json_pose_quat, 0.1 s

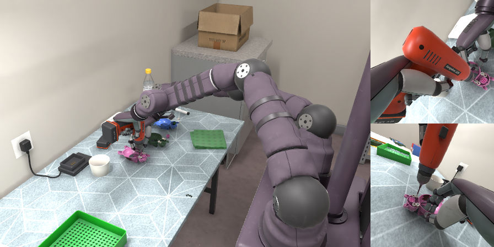R 733 -206 711, -4 41 -91, 48 81 34, 0, tips 16 35 139, 24 49 140, 7 50 140, -9 36 58, -23 36 52. L 716 -80 833, 18 17 -97, -94 31 -12, 0, tips 57 -43 128, 18 -23 84, 5 -25 73, -8 -21 68, -19 -20 78. Camera 85 770 1505, 35 -79 -50, -91 -42 2
{"right": {"position": [0.733, -0.206, 0.711], "rotation": [0.070, -0.236, -0.949, -0.196], "gripper": 0.000, "thumb": [0.016, 0.035, 0.139], "index": [0.024, 0.049, 0.140], "middle": [0.007, 0.050, 0.140], "ring": [-0.009, 0.036, 0.058], "little": [-0.023, 0.036, 0.052]}, "left": {"position": [0.716, -0.080, 0.833], "rotation": [0.125, -0.588, 0.799, 0.015], "gripper": 0.000, "thumb": [0.057, -0.043, 0.128], "index": [0.018, -0.023, 0.084], "middle": [0.005, -0.025, 0.073], "ring": [-0.008, -0.021, 0.068], "little": [-0.019, -0.020, 0.078]}}

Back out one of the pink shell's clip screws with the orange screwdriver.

{"right": {"position": [0.732, -0.206, 0.706], "rotation": [0.070, -0.236, -0.950, -0.194], "thumb": [0.018, 0.059, 0.130], "index": [0.021, 0.037, 0.134], "middle": [0.005, 0.036, 0.132]}, "left": {"position": [0.716, -0.080, 0.836], "rotation": [0.123, -0.588, 0.800, 0.013], "thumb": [0.072, -0.052, 0.117], "index": [0.018, -0.023, 0.081], "middle": [0.004, -0.029, 0.069], "ring": [-0.009, -0.025, 0.065], "little": [-0.018, -0.018, 0.071]}}
